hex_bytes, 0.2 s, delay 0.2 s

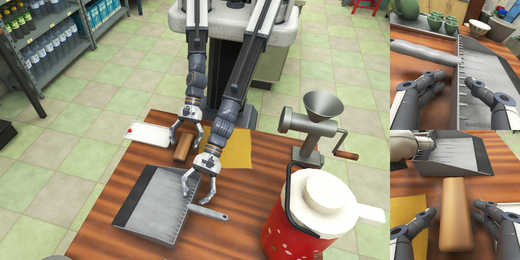R -35 755 620, -19 68 -71, -97 0 26, 65, tips 0 -42 145, 12 40 147, -12 40 147. L 2 753 394, -38 49 -78, -92 -20 33, 33, tips 0 26 145, 12 -25 147, -12 -25 147. Camera 1526, 1 74 67, 100 -1 0

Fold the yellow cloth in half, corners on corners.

8AD7DC6F47F47A37368BF80083D8008007D88018007D88018A57F76DA8137A488A8BC80089080080077D800800774800
